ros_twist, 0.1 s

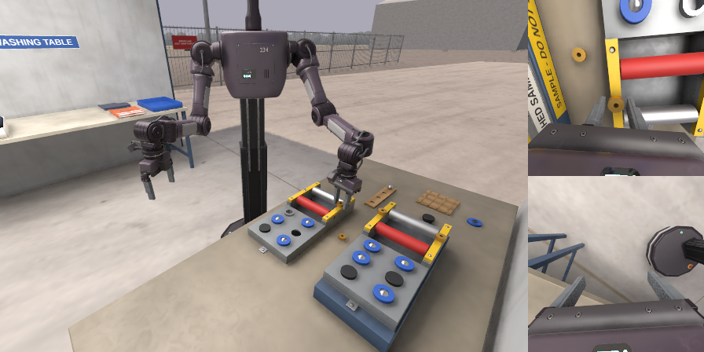R 490 -393 166, 0 0 -100, -93 38 0, 110. L 572 263 80, 0 -1 -100, -91 -42 0, 36. Base. Camera 1286 -141 619, -87 13 -48, 15 99 0

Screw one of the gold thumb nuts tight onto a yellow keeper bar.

right_twist: {linear: {x: 0.000, y: 0.000, z: 0.000}, angular: {x: 0.00, y: 0.00, z: 0.00}}
right_gripper: {position: 0.110}
left_twist: {linear: {x: -0.003, y: -0.002, z: 0.001}, angular: {x: 0.00, y: 0.00, z: 2.18}}
left_gripper: {position: 0.036}
cmd_vel: {linear: {x: 0.000, y: 0.000}, angular: {z: 0.00}}
